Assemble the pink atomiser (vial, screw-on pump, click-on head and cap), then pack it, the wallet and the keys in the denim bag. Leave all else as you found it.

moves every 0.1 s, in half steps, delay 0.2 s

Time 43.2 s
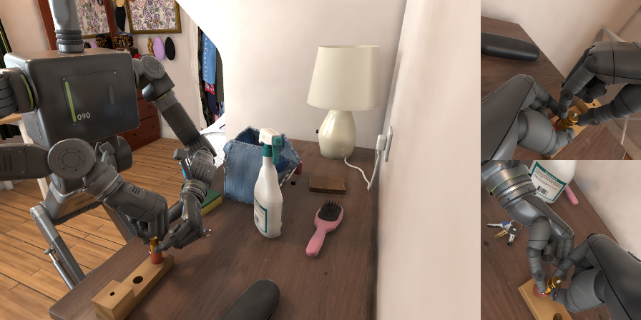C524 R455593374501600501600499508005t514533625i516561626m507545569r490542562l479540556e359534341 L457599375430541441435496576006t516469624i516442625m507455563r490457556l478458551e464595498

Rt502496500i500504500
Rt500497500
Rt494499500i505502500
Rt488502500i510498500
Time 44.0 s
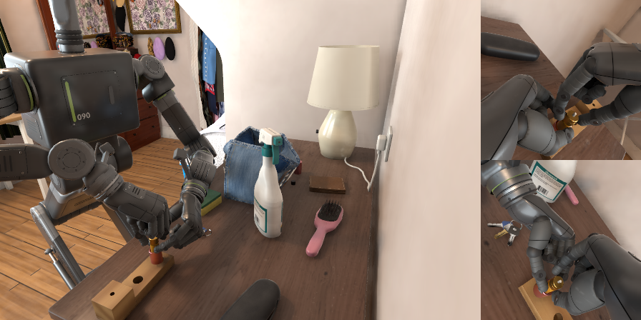C524 R455593374501600501600499508007t504532625i527562626m507545569r490542562l479540556e359534341 L457599374430541441435496575005t516469624i516441625m507455563r490457556l478458551e464595498

Rt509511498i495489497
Rt510507499i496493498
hold
Rt510506499i496494497
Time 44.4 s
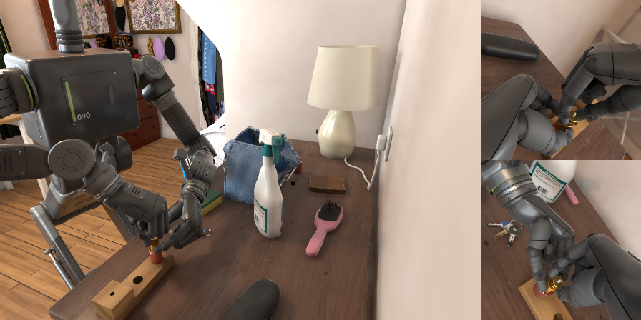C524 R455593374501600501600499508000t504538624i526556626m507545569r490542562l479540556e359534341 L457599375430541441435496575005t516469624i516441625m507455563r490457556l478458551e464595498

Rt510507498i495493497
Rt510508497i495493496
Rt510509497i495492497
Ri496491497
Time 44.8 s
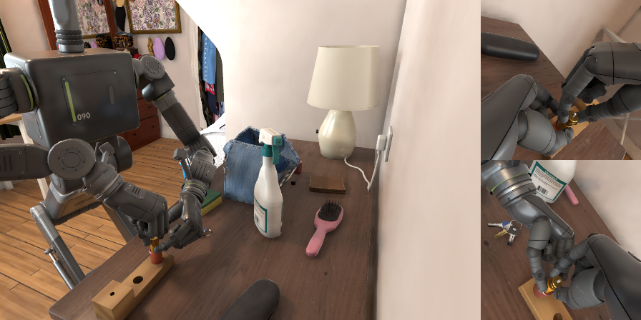C524 R455593374501600501600499508003t509534625i522559626m507545569r490542562l479540556e359534341 L457599375430541441435496576005t515469624i516441625m507455563r490457556l478458551e464595498

Rt508511496i497490497
Rt507512496 Lt503487496
Rt503500500i499501500
Rt501496500i499504500
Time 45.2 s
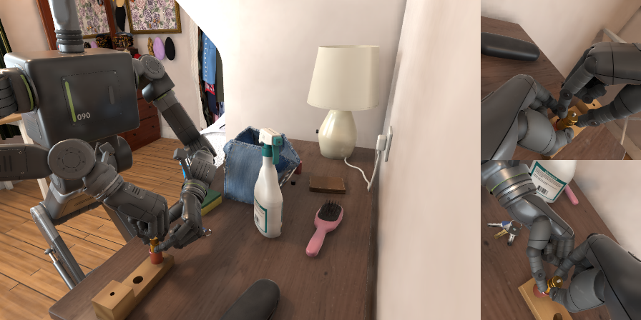C524 R455593374501600501600499508005t515533625i516561626m507545569r490542562l479540556e359534341 L457599375430541441435496576005t515469624i516441625m507455563r490457556l478458551e464595498

Ri499504500
Rt496498499i503503499
Rt491501500i509500500
Rt487504500i513496500
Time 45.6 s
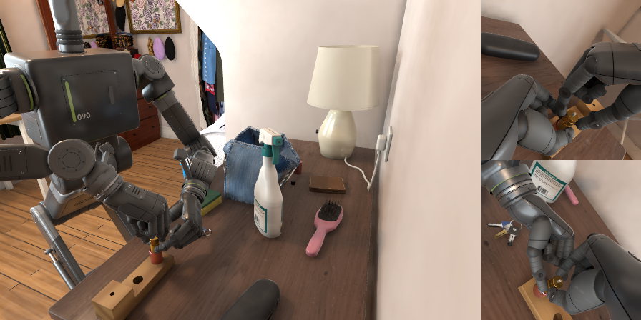C524 R455593374501600501600499508010t516530625i515565626m507545569r490542562l479540556e359534341 L457599375430541441435496575005t516469624i516441625m507455563r490457556l478458551e464595498

Rt489506500i511494500
Rt496508499i504493499
Rt503510499i497491498
Rt508511498i494489497
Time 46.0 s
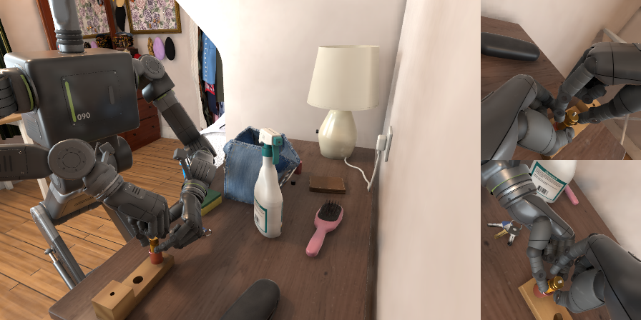C524 R455593374501600501600499508005t503534625i529561626m507545569r490542562l479540556e359534341 L457599374430541441435496575005t517468624i516441625m507455563r490457556l478458551e464595498

Rt509507499i495492498
Rt509506499
Rt509506499i496494498
Rt509507498i496493497
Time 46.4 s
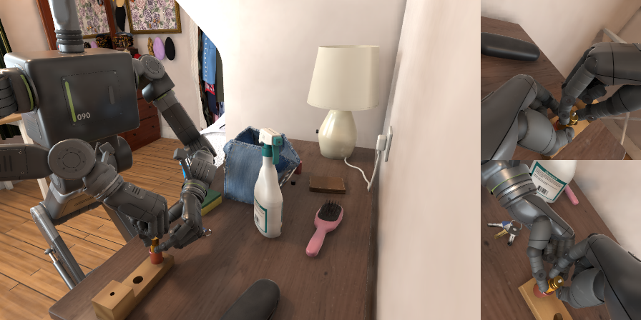C524 R455593374501600501600499508000t505537624i525557626m507545569r490542562l479540556e359534341 L457599375430541441435496575005t516468624i516441625m507455563r490457556l478458551e464595498

Rt510508498i496493497
Rt510509497i496492497
Rt510510497i496492497
Rt509511496i496491496
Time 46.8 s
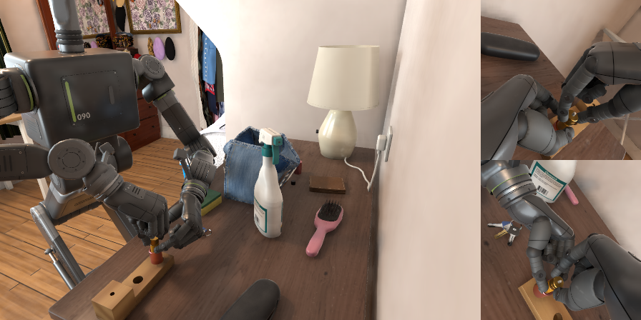C524 R455593374501600501600499508003t509534625i521559626m507545569r490542562l479540556e359534341 L457599375430541441435496576005t516468624i516441625m507455563r490457556l478458551e464595498

Ri498490497
Rt503501499i498500500
Rt501498500i499503500
Rt501496500i500504500
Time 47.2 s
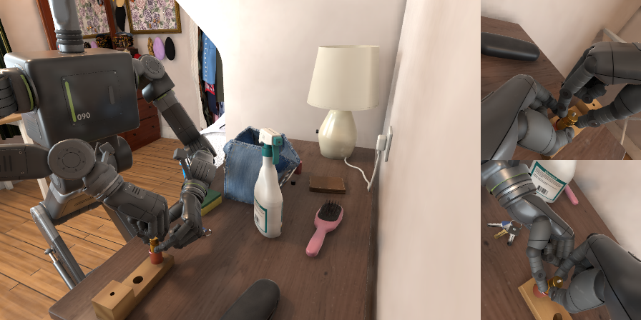C524 R455593374501600501600499508005t516533625i515561626m507545569r490542562l479540556e359534341 L457599375430541441435496576005t516468624i516441625m507455563r490457556l478458551e464595498

Rt498497500i501503500
Rt493499500i507501500
R501500502t487503500i511497500
Rt487506500i512495500
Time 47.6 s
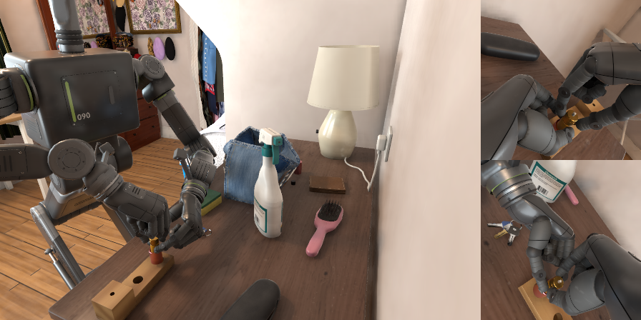C524 R455593374501600501600499508011t515529625i516565626m507545569r490542562l479540556e359534341 L457599375430541441435496575005t517468624i516441625m507455563r490457556l478458551e464595498

Rt493507499i507494499
R499496502t501509499i500492498
Rt507511498i495489497
Rt509511498i495489497
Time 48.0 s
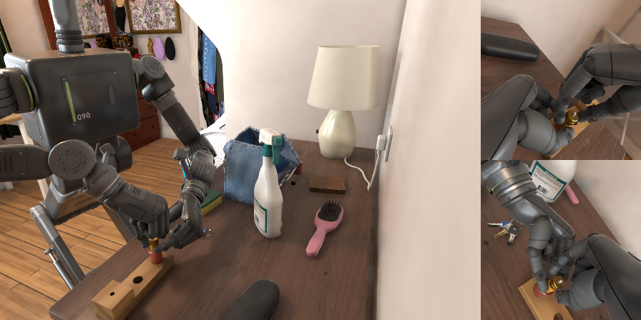C524 R456593374501600501600499508002t502535624i529560625m507545569r490542562l479540556e359534341 L457599374430541441435496575005t517468624i516441625m507455563r490457556l478458551e464595498

Rt509507499i496493498
Rt509506499i496494498
Rt510506499
Rt510507498i495493497
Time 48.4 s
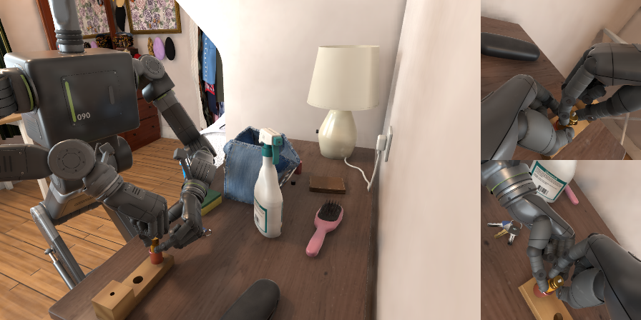C524 R455593374501600501600499508000t505537624i525557625m507545569r490542562l479540556e359534341 L457599375430541441435496575005t517468624i516441625m507455563r490457556l478458551e464595498

Rt510508497i495493497 Lt501487496
Rt510509497i495492497
Rt509511497i496491497
Rt508512497
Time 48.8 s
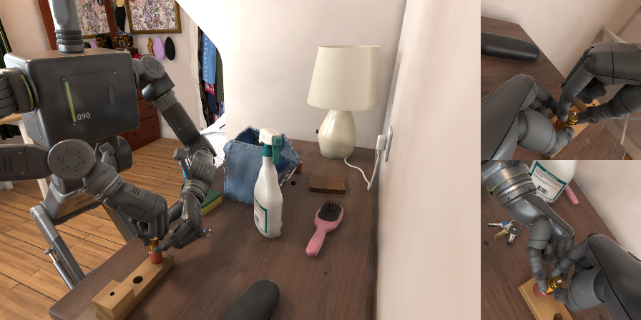C524 R455593374501600501600499508004t510534625i520560626m507545569r490542562l479540556e359534341 L457599375430541441435496576005t516468624i516441625m507455563r490457556l478458551e464595498

Rt506512496
Rt502499499i499502499
Rt501496499i499505499
Rt500496500
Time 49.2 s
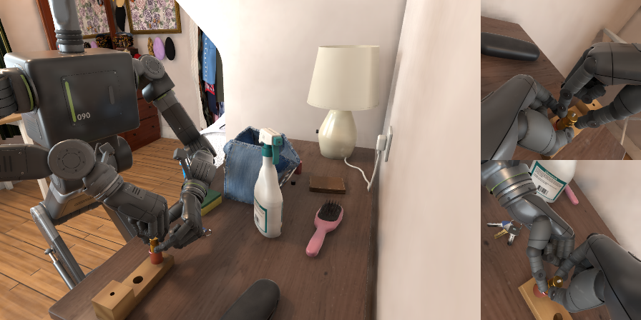C524 R455593374501600501600499508005t516533625i515561626m507545569r490542562l479540556e359534341 L457599375430541441435496576005t516468624i516441625m507455563r490457556l478458551e464595498

Rt495498500i504502500
R501498502t489501500i510499500
Rt486505500i513495501
Rt490507500i509493500
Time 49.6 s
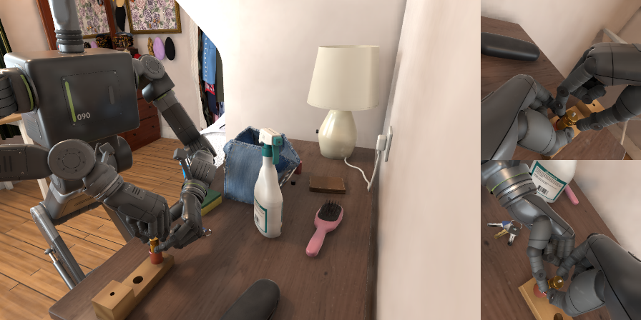C524 R455593374501600501600499508011t514529624i517566625m507545569r490542562l479540556e359534341 L457599375430541441435496575005t516468624i516441625m507455563r490457556l478458551e464595498

Rt498508499i503492499
Rt505510499i497490498
Rt508511498i494489497
Rt509507499i495493498
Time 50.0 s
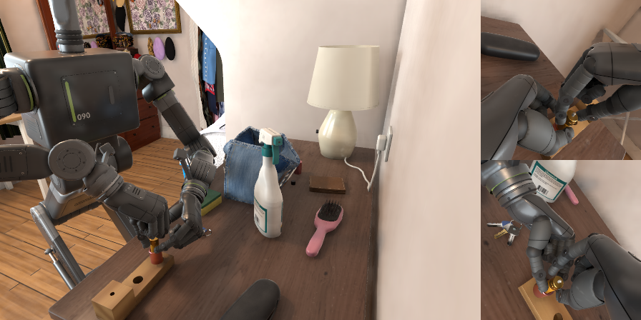C524 R456593374501600501600499508000t503537624i528558625m507545569r490542562l479540556e359534341 L457599375430541441435496575005t516468624i516441625m507455563r490457556l478458551e464595498

hold
Rt510507499i497494498
Rt510508498i496494497
Ri495493497
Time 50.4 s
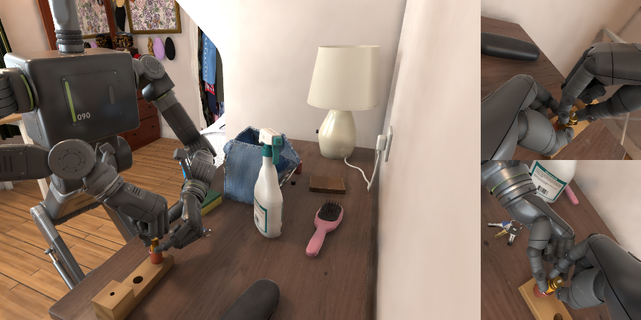C524 R456593374501600501600499508000t506536625i524557626m507545569r490542562l479540556e359534341 L457599375430541441435496575005t516468624i516441625m507455563r490457556l478458551e464595498

Rt510509497i495492497
Rt510510497i496491497
Rt509511496
hold
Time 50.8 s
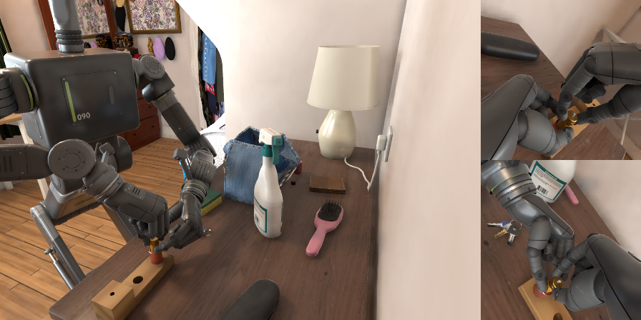C524 R456593374501600501600499508004t511533625i519560626m507545569r490542562l479540556e359534341 L457599375430541441435496576005t516468624i516441625m507455563r490457556l478458551e464595498

Rt502500499i498501499
Rt501497500i498504500
R499498504t501496500i499505500
Rt497497500i502503500
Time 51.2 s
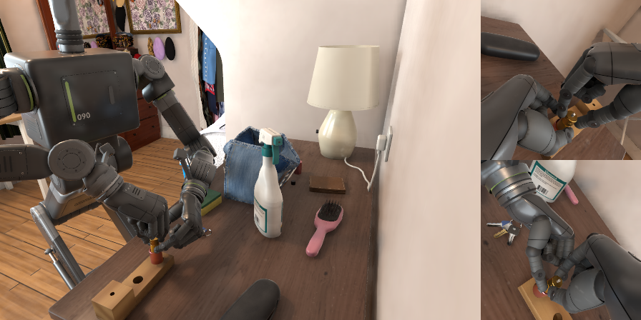C524 R456593374501600501600499508007t516532625i516562626m507545569r490542562l479540556e359534341 L457599375430541441435496576005t516468624i516441625m507455563r490457556l478458551e464595498

Rt492500500i508500500
Rt487504500i512496500
Rt487507500i511494500
Rt494508499i505493499
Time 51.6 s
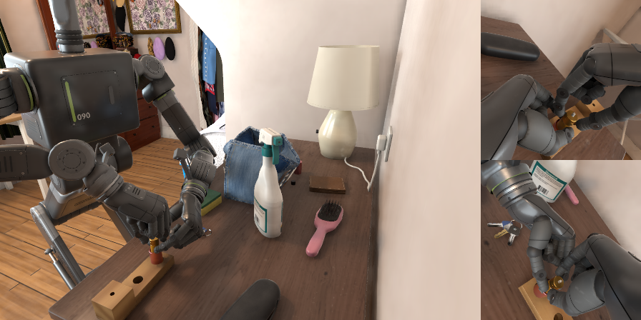C524 R455593374501600501600499508011t511529625i520565626m507545569r490542562l479540556e359534341 L457599375430541441435496575005t516468624i516441625m507455563r490457556l478458551e464595498

Rt502509499i499491498
Rt508511498i495489497
Rt510507499i495492498
hold
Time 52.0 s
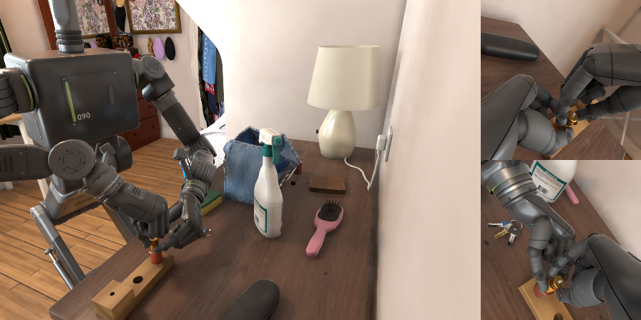C524 R455593374501600501600499508000t503537624i527556625m507545569r490542562l479540556e359534341 L457599375430541441435496575005t516468624i516441625m507455563r490457556l478458551e464595498

Rt509506499i496494498
Rt509507498i496493497
Rt510508498i496493497
Rt510509497i495493497
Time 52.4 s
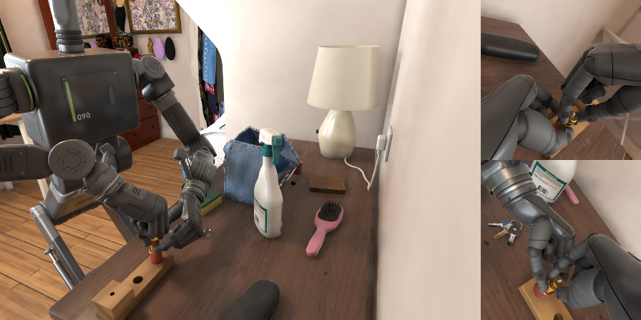C524 R455593374501600501600499508000t506536625i524558626m507545569r490542562l479540556e359534341 L457599375430541441435496575005t516468624i516441625m507455563r490457556l478458551e464595498

Rt510510497
Rt510511496i496491496
Ri498490497
Rt506511497i499490497
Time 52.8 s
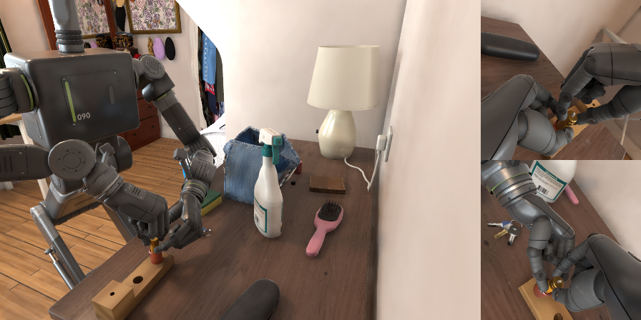C524 R455593374501600501600499508004t510534625i519560626m507545569r490542562l479540556e359534341 L457599375430541441435496576005t515468624i516441625m507455563r490457556l478458551e464595498

Rt506507498i500494498
Rt506499499i499502499
Rt506496500i499505500 L501498502
hold
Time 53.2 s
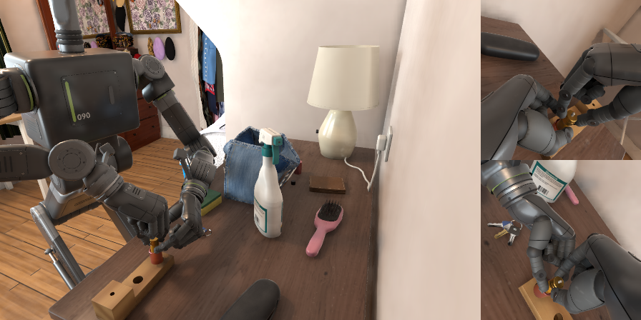C524 R456593374501600501600499509006t511533624i516561626m507545569r490542562l479540556e359534341 L457599374430541442435496576005t515468624i516440625m507455563r490457556l478458551e464595498

Rt500497500
hold
hold
hold
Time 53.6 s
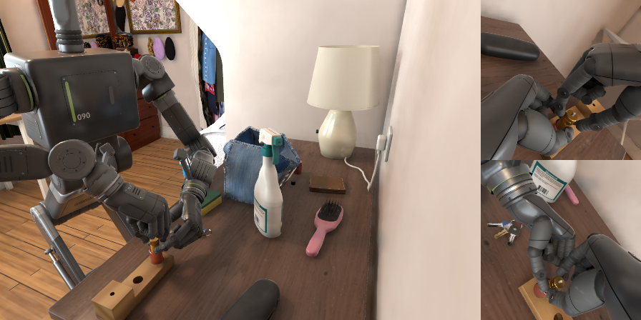C524 R455593374501600501600499508011t516529624i515565626m507545569r490542562l479540556e359534341 L457599374430541441435496575005t516468624i516440625m507455563r490457556l478458551e464595498

Rm500500502r500499501l500499501
Rt499500500m499500502r500498504l500500502
Rm499500502l500500502 Lt502489497
Rt499497500i500502499m500500502l500500502 Lt501495499i501506498
Lt499500500i500499500
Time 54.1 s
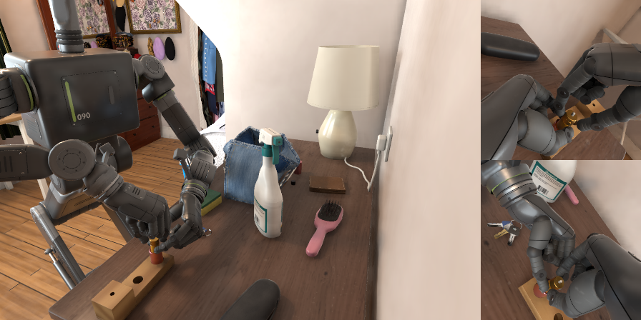C524 R455593374501600501600499508012t515528624i515566626m506545571r490540565l478540558e359534341 L457599374430541441435496575005t516468624i516440625m507455563r490457556l478458551e464595498

Ri500502500m500499501 Lt500501500
Rm500499501l501499501 Lt500501500i500498500
Lt500502500i500498500
Rm500499501 Lt500503500i500497500
Lt500504500i499497500
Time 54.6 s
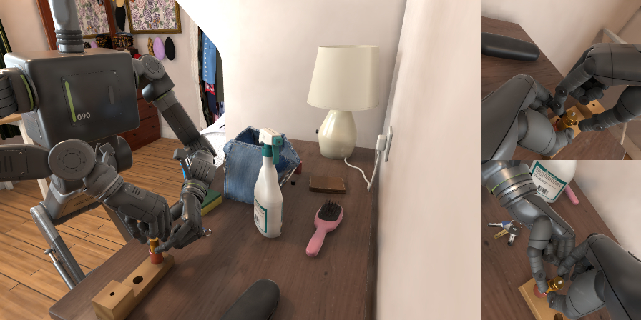C524 R455593374501600501600499508016t515526624i515568626m506544573r490540566l479539560e359534341 L457599374430541441435496575008t516470624i516438625m507455563r490457556l478458551e464595498

Lt500502500i499496500m500500502r500501502l500501501
Lm500501506r500503503l500502504
Lm500501505r500502506l500501503
R501486502 L506484513502496493500m500503505r500501504l501501505
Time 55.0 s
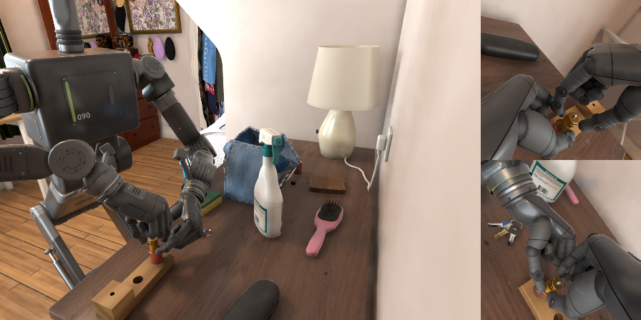C524 R455593374501600501600499508015t515526624i515568626m506543574r490540566l479539560e359534341 L457599374430541441435496575013t516473624i515434625m507456565r490458558l478459552e464595498

R499464502 L515462531507486481500t499501500m499500505r500500503
R498454494502504499500 L524446558510478476500t499503500i500498500m499500505r500500502l500500503
R495460483504510499500 L527444582511476478500r500500502l500500502
R493472467508518498500e477484498 L525446597509478481500m500500502r500500502e507500562
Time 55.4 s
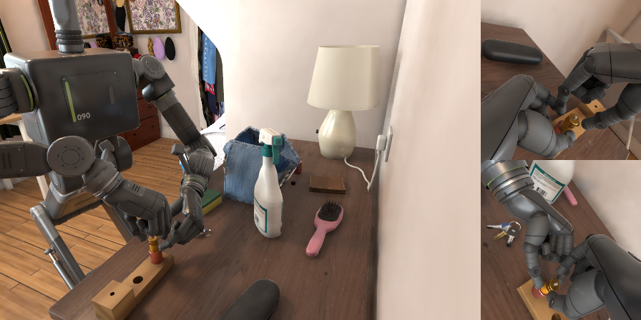C524 R455588374501600502600499507015t515526624i515568626m506543574r490540566l479539560e358531340 L460593380440550438428500569014t515474624i515432625m506457571r490460562l478460557e464596502

R492486455512524499500 L523448597510480483500m500499502r500500502l501500501e511494563
R490496449516530498500 L527450596510478483500r500500502l501500501e512490559
R489500445516532498500 L533450597511478480500r500500502
R489500445514530498500 L544454592512486482500
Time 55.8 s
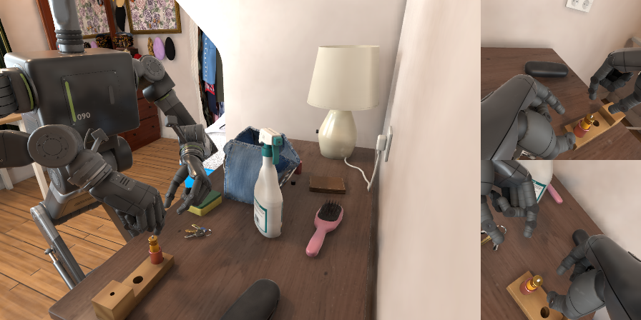C524 R454584366503600508600497494015t515526624i515568626m506543574r490540566l479539560e353530340 L465583398456560434419505558017t515476624i515430626m506457574r490460565l479460558e465595515

R489498445514530498500 L557456584514496484500l500501501
R489500447514530498500 L570460574517506487500
R489500447514530498500 L581462567520512488500
R491498459512522499500 L587464561520514488500
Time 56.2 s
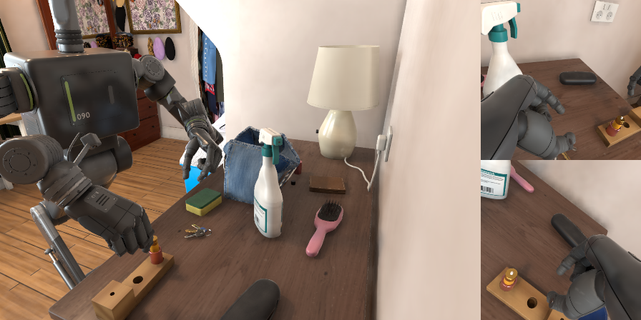C524 R452584355508598518596498471015t515526624i515568626m506543574r490540566l479539560e347530341 L476575416470571436415511552018t515476624i515430626m506456574r490460566l479461559e474586527

R495498483 L587466559518514489500
R499498498500502500500 L589466558518514489500
L588466556518514489500
R499498502 L588466554517514487500
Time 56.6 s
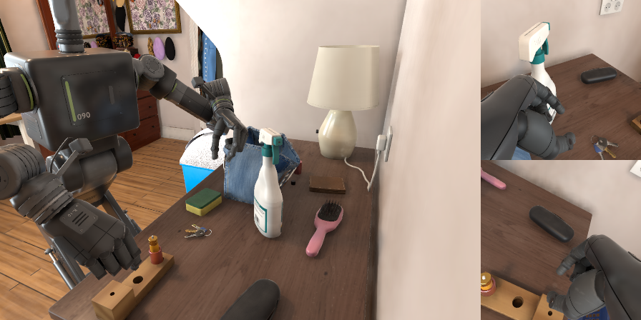C524 R451585348511596524591500459015t515526624i515568626m506543574r490540566l479539560e345531341 L497567431471583452423509563018t515476624i515430626m506456574r490460566l479461560e484571537

L588466556517514487500
L588468556518514489500
L588468554518514489500
L589478552517514487500
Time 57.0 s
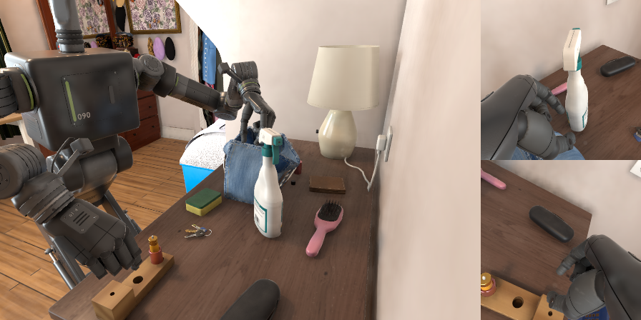C524 R451585348511597524591500459015t515526624i515568626m506543574r490540566l479539560e345531341 L514562442473589464429507570018t515476624i515430626m506456574r490460566l479461560e490560541

L593492549519514486500
L595514542516516491500
L594534532511518495500
L587554523508518498500
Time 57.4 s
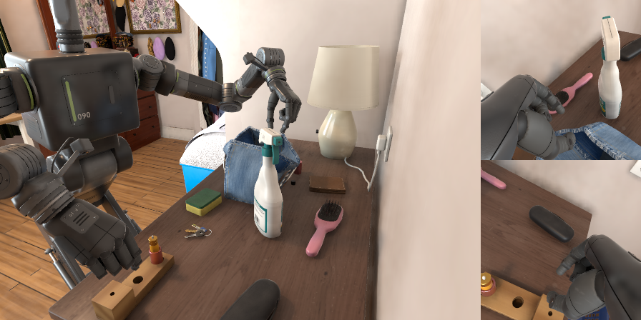C524 R451585348511597523591500459015t515526624i515568626m506543574r490540566l479539560e345531341 L533559453478595479438503578018t515476624i515430626m506456574r490460566l479461560e494553538

L581568517508518498500
L568576514508518498500
L552578515506518498500
L534576518504518499500
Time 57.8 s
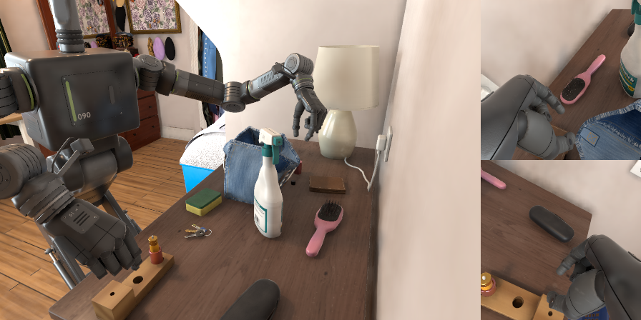C524 R451585348511597523591500459015t515526624i515568626m506543574r490540566l479539560e345531341 L553573459475596489451498587018t515476624i515430626m506456574r490460566l479461560e497553529

L517572518502516499500
L501566518502514499500
L491562519502514499500
L487562520501514502500
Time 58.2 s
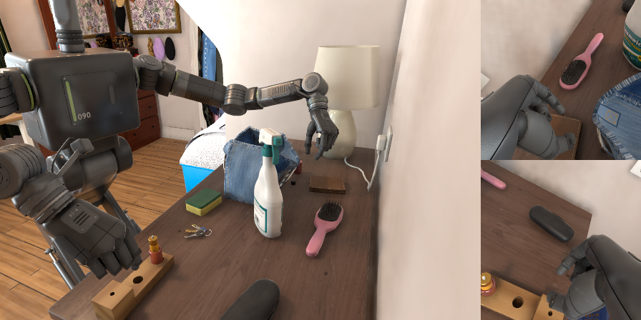C524 R451585348511597523591500459015t515526624i515568626m506543574r490540566l479539560e345531341 L558589463474596494462496592018t515476624i515430626m506456574r490460566l479461560e497555524

L485562521501514502500
L486546516501510502500
hold
L499500502500502500500
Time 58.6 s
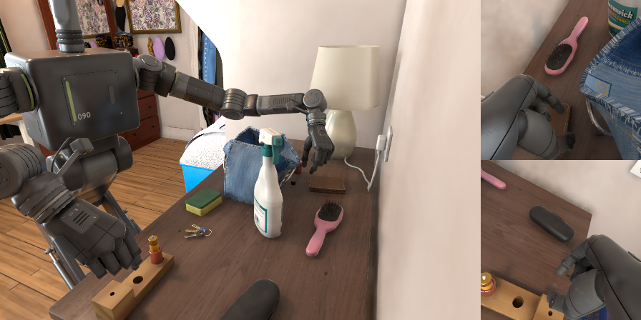C524 R451585348511597523591500459015t515526624i515568626m506543574r490540566l479539560e345531341 L556601467472596497470495595018t515476624i515430626m506456574r490460566l479461560e495559524

hold
L498498501
hold
L492504500499500502500
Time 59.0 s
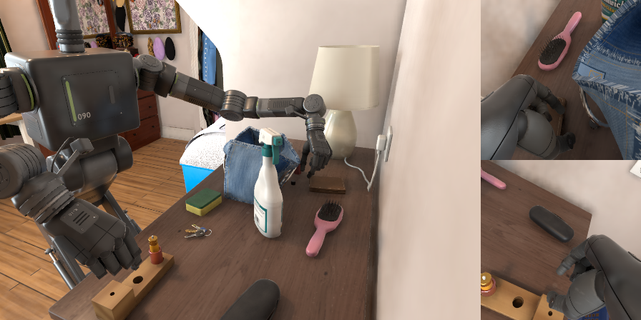C524 R451585348511597523591500459015t515526624i515568626m506543574r490540566l479539560e345531341 L556602467472596497472495596018t515476624i515430626m506456574r490460566l479461560e495559524

L482514501496502507500
L473520501493504512500
L472522504492504515500
L475520501493504512500
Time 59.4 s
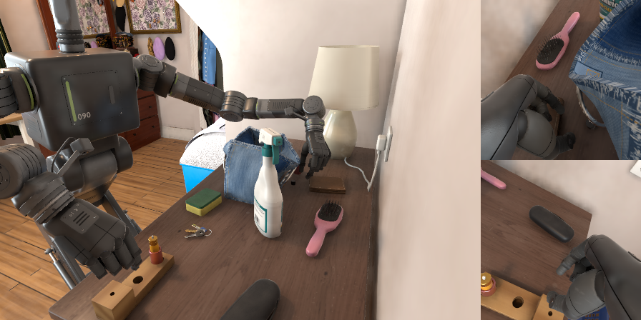C524 R451585348511597523591500459015t515526624i515568626m506543574r490540566l479539560e345531341 L552605467467594495473496596018t515476624i515430626m506456574r490460566l479461560e494561524

L479516500493506510500
L481512497492510508500
L481512499492510508500
L485508498493508506500
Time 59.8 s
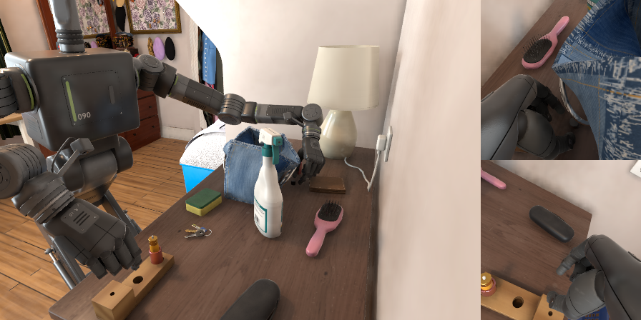C524 R451585348511597523591500459015t515526624i515568626m506543574r490540566l479539560e345531341 L548609467460591491477499597018t515476624i515430626m506456574r490460566l479461560e493563523

hold
hold
Li500501500
Lt500496500i500505500
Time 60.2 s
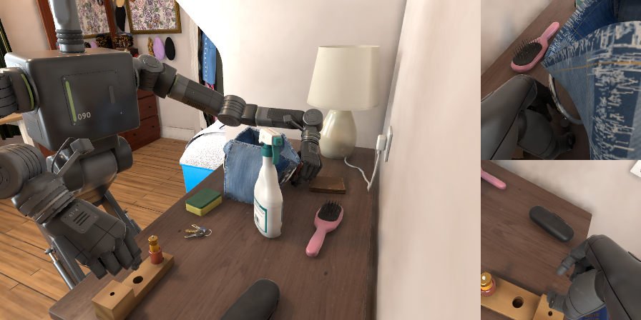C524 R451585348511597523591500459015t515526624i515568626m506543574r490540566l479539560e345531341 L546610466456589490482502598018t515476624i515430626m506456574r490460566l479461560e493564522

hold
Lt500496500i500506500
Lt500496500i500506500
Lt500496500i500506500
Lt500496500i501506500
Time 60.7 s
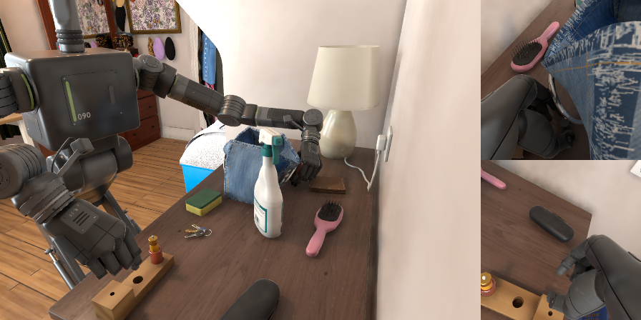C524 R451585348511597523591500459015t515526624i515568626m506543574r490540566l479539560e345531341 L546610466456589490481502598011t515472624i515436626m506456574r490460566l479461560e493564521

Lt500496500i501506500
Lt500496500i501506500
Lt500498499i500504498
Lt500493498i501508497m500500498r500500498l500499498
